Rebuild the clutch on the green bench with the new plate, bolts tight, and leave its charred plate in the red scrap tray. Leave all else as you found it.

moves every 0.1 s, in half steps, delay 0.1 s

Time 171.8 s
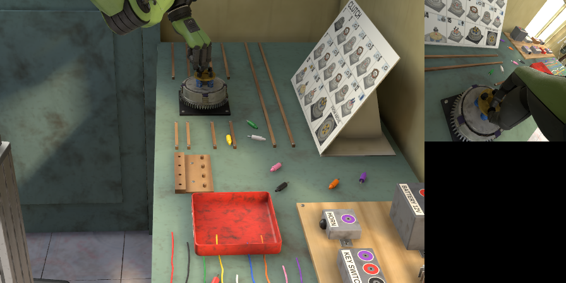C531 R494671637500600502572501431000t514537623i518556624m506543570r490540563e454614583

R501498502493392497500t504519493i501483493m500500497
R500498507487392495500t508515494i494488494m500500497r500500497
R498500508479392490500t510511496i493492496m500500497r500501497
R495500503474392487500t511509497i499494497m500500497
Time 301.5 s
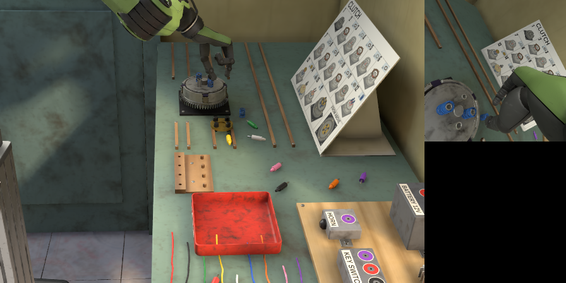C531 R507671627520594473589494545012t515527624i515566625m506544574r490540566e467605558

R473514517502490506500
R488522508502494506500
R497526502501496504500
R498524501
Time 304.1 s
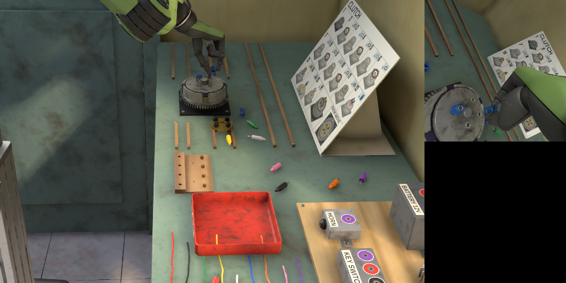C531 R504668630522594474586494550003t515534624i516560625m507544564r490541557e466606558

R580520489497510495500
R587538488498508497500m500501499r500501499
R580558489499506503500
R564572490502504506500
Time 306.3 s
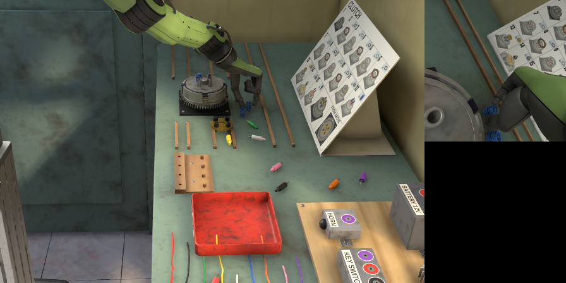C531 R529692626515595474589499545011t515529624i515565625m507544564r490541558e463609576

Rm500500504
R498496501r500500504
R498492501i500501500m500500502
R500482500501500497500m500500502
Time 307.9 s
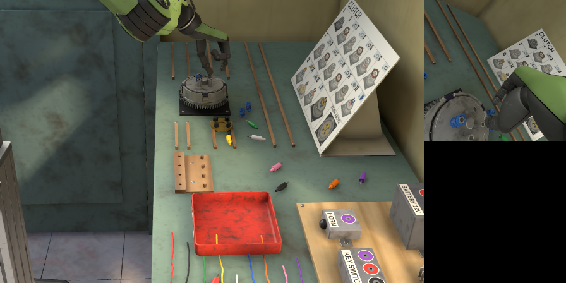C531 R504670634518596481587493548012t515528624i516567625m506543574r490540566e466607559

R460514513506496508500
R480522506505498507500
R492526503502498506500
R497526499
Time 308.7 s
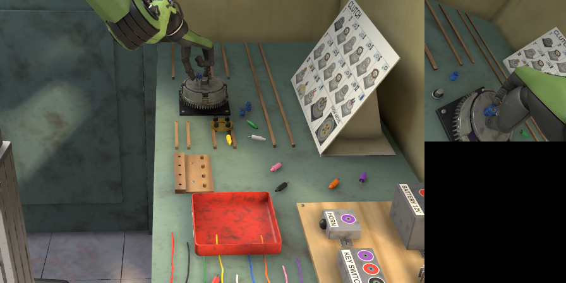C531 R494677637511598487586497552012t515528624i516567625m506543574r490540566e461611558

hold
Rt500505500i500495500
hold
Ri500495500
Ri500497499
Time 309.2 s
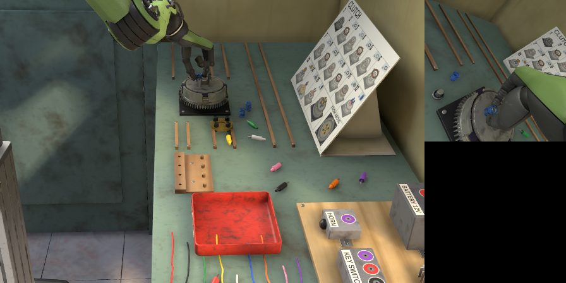C531 R494677637511599487586497552006t515532624i516562625m506543574r490540566e461611558

Rt500506498i500494498m500500498r500500498
Rt501510497i501491497m500500497r500500497
Rt501510497i501491497m500500497
Rt501510497m500500497r500500497
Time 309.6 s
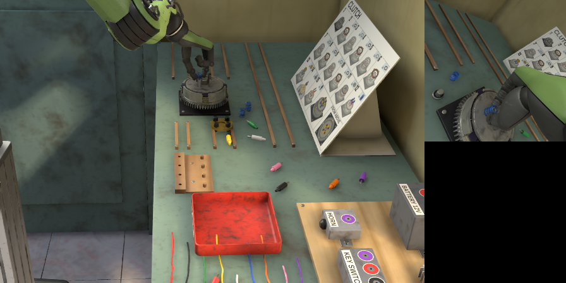C531 R494677637511599487586497552003t515533624i516560625m506543572r490540564e461611558

R500496500m500500497r500500497
R498490501499500498500m500500497
R497480499i501491497m500500497r500500497
R497472499499500496500
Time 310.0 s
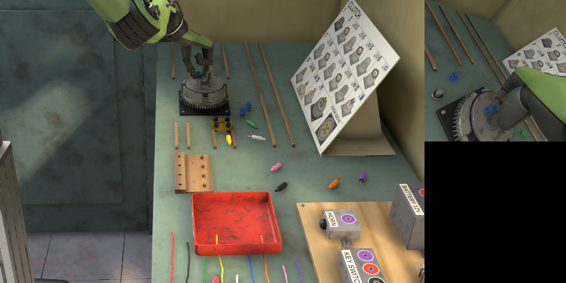C531 R494676637512598486586497552003t515534624i516560625m506544569r490540561e461611558

R498466501501498494500m500500497r500501497
R497466502499494496500
R486476512498488497500m500500497r500501498
R472490527498480501500
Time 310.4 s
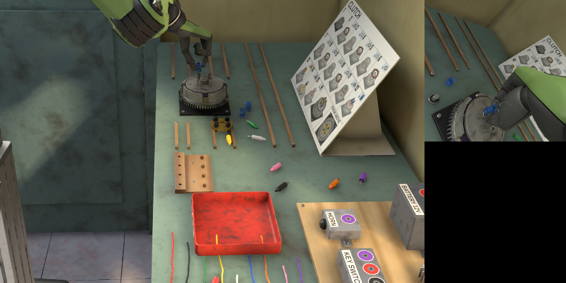C531 R493669638515598487584494554003t515534624i516560625m506544566r490541557e463609557

R455506544501470504500
R439522557501462504500m500501498r500502499
R437542560501458504500
R442564557501456504500
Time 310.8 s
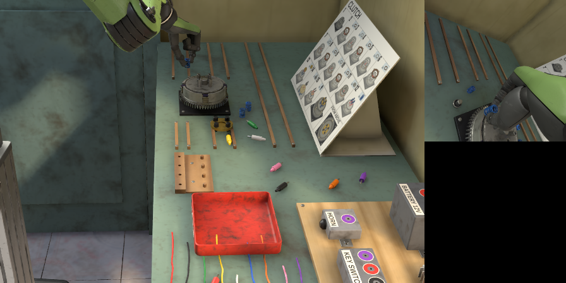C531 R484671647516598490570496572004t515534624i516560625m506544563r490542556e459612559

R451576546499460503500
R464578532500466500500
R478566520500476500500
R488548508500486500500
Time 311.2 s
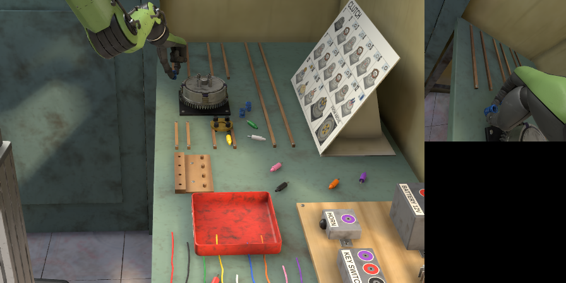C531 R475686656516598494548498588004t515534624i516560625m506545562r490543556e448620566

R496530501
R499518498
R500510500
hold
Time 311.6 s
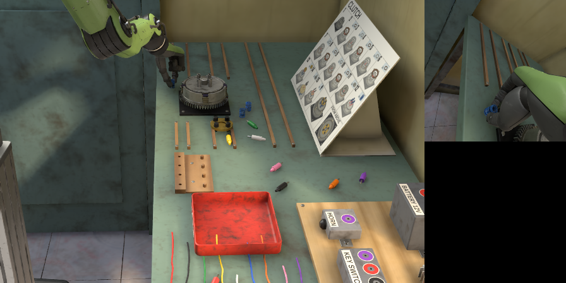C531 R474692656516599494545498589004t515534624i516560625m506545562r490543556e445621568

hold
hold
Rt500505499i501495499
Rt499500500i500499500
Rt500498500i500501500
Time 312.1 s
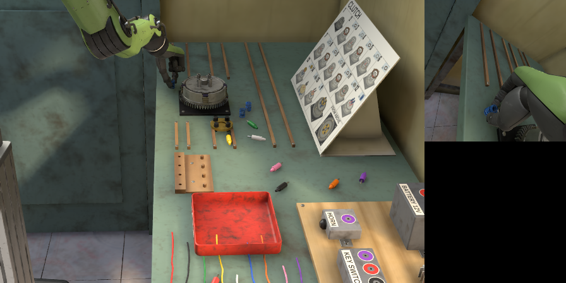C531 R474692657516599494545498589004t515533624i516561625m506545562r490543556e445621568

Rt500497500i500503500
hold
Rt500498500
Rt500497500i499502500m500499505r500498504
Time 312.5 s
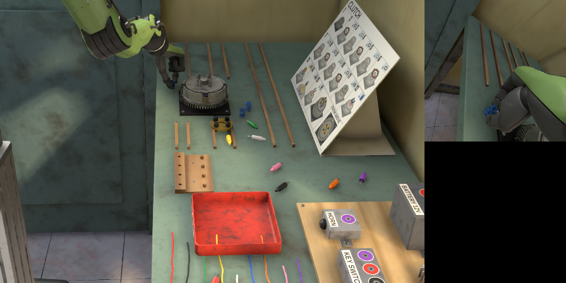C531 R474692656516599494545498589009t515530624i516564625m506545562r490543556e445621568

R500500500500498500500m500499506r500499505
Rt500498500i499502500m500499508r500499505
R499500498500500500500i500501500r500499506
R499496498m500501504
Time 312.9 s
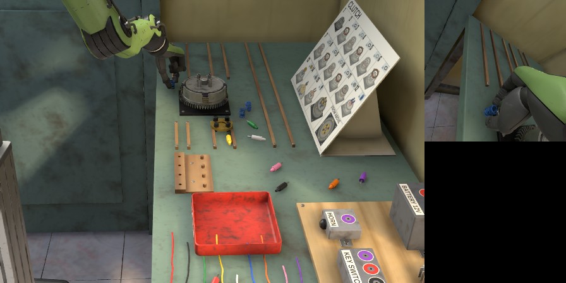C531 R474693656516598494544498590012t515528624i515566625m507543570r490541562e445621568

R500490500m500500502r500499504
R500482500m500500502
R500472500502502499500m500500502
R503464498503510501500
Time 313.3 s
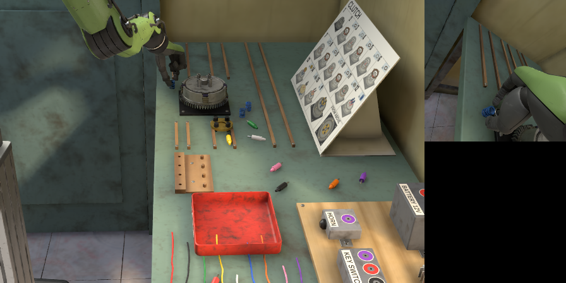C531 R474689656517598495545497589012t515528624i515567625m507543573r490540566e446621567

R510458493505520504500
R521450481507534507500
R533442467510548510500t500499500
R549440454511558509500
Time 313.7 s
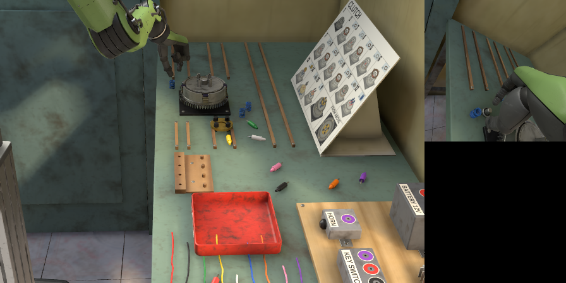C531 R477680654512599496560496580012t515528624i515567625m507544574r490540566e450619564

R558450443513566508500
R565466436516568506500
R567480434517568503500
R561490441516562501500
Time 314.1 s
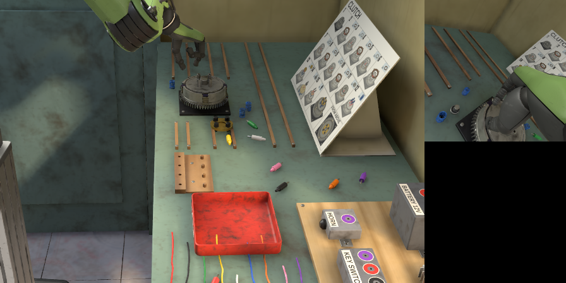C531 R489672642506600502590493544013t515527624i515567625m507544574r490540566e460611557

R547496453513550501500
R532506468510536500500
R516520481508526504500
R507530493505516507500
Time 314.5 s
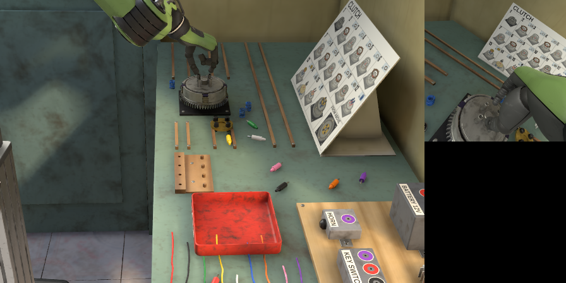C531 R498673633507599510599492510013t515527624i515567625m507544574r490540566e464607554

R502530499
R500524500501500504500
R500516500
R500510500
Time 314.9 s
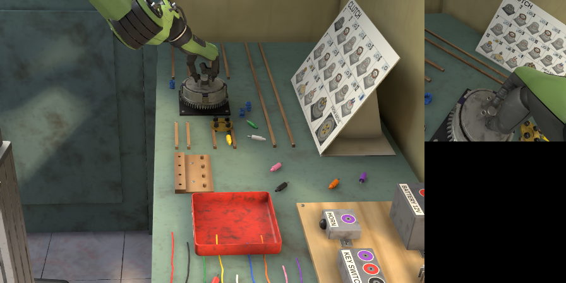C531 R498678633504599510600495507013t515527624i515567625m507544574r490540566e463609555

hold
hold
hold
Rt500504500i500496500
hold
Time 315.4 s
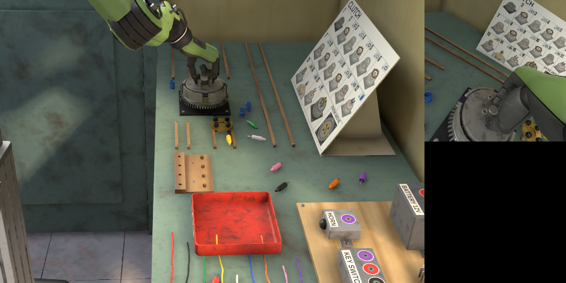C531 R498679633503599511600496507012t515527624i515566625m507544574r490540566e462609555

Rt500504500i500496500
Rt500503500i500496500
Rt500503500
Ri500498499
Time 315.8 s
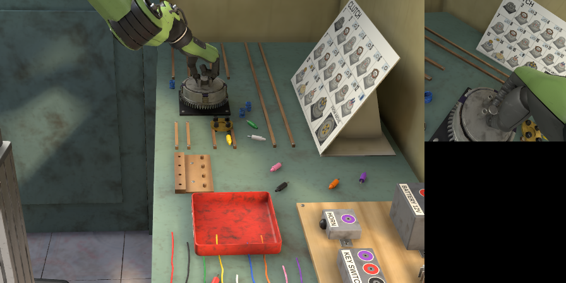C531 R498679633504599511600496507006t515531624i515561625m507544574r490540566e462609555

Rt501507498i501493498m500500498r500500498
Rt501512496i502488496m500500497r500500497
Ri502488496m500500497
Rt501513496i502487496m500500497r500500497
R500496500m500500497r500500497
R498490501m500500497
R498482501501500497500m500500497r500500497
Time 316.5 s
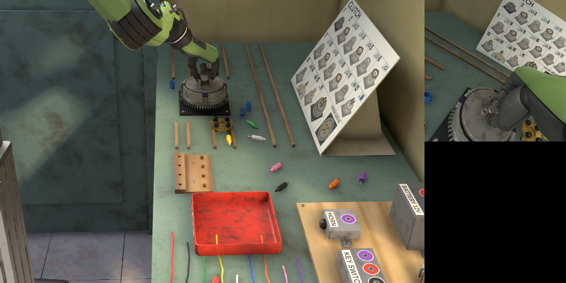C531 R498678633504599511600496507004t515532624i516560625m507544569r490540561e462609555

R497472499499500496500
R497464499498500494500m500500497r500501497
R498460504498496494500
R493468515499492496500m500500497
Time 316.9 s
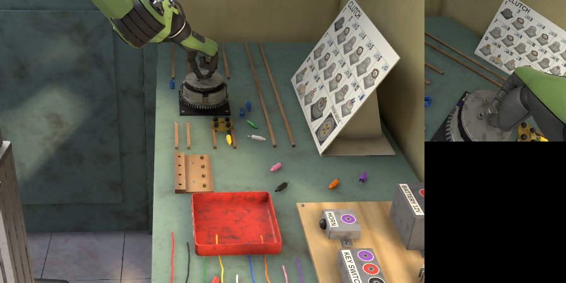C531 R498673633506599510599493507005t515532624i516560625m507544566r490541558e464607554

R487480534499486498500m500501498r500501499
R479494558499478503500
R471502581501470504500
R467510596501464504500r499501499
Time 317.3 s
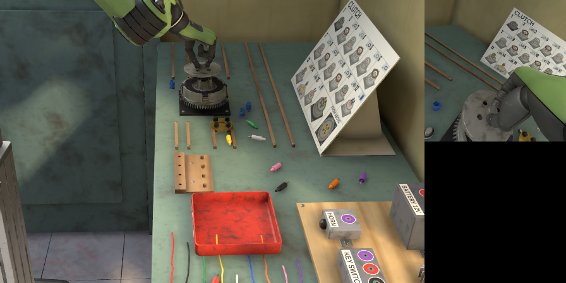C531 R496669640506599510598492517005t515532624i516560625m507545563r490542557e464608557

R464514603501462504500
R463526601501464504500
R463540598501464504500
R466550594499466503500
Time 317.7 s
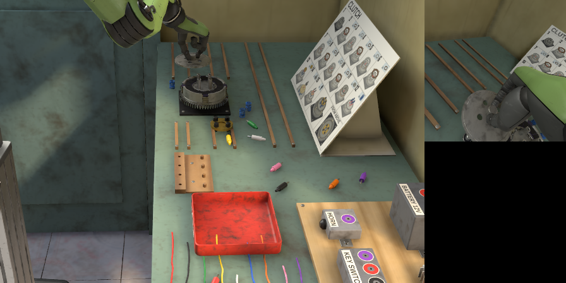C531 R488672660500599511591495542005t515532624i516560625m507545563r489543556e455615571

R468554590500468500500
R473552577500472500500
R479546558502476499500
R486538536502484499500
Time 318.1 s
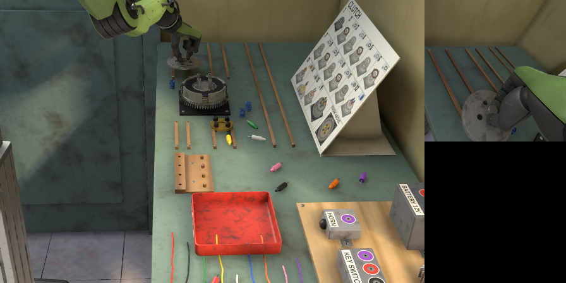C531 R481684680496599510578497563005t515532624i516560625m507545563r489543556e444617592

R493530515502490499500
R498522501
R501514497500498500500
R500508500
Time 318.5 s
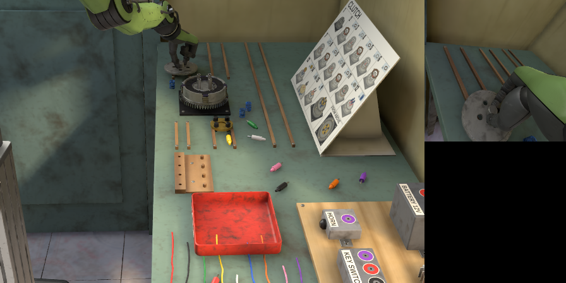C531 R480690683496599510573496568005t515532624i516560625m507545563r489543556e442616596

hold
hold
hold
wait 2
R502502499
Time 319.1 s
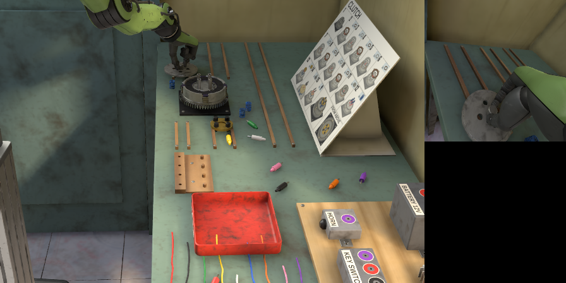C531 R480691683496599510573496568005t515532624i516559625m507545563r489543556e442616597

Rt502514496i502488496
hold
hold
R500502500t501507498i501494498
Rt499500500i500499500
Rt500498500i500501500
Rt500497500i500503500
Rt500496500i500504500
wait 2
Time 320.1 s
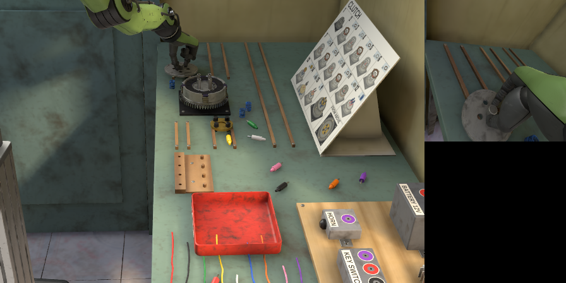C531 R480691683496599510573496568009t515530624i516563625m507545563r489543556e442616597

Rt500497500
Rt500497500
Rt500497500
R499498498
R499492498t500498501
R500486500
